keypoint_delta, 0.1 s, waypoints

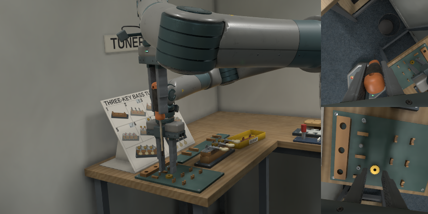R -2 432 1140, 0 100 0, 81 0 -58, 35. L -13 176 913, 1 100 0, -44 0 90, 33. Base. Camera 475, -1 19 98, 100 6 0

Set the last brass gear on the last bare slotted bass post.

R500506499500500502500500502 L500500500505500491496499509 B500499500
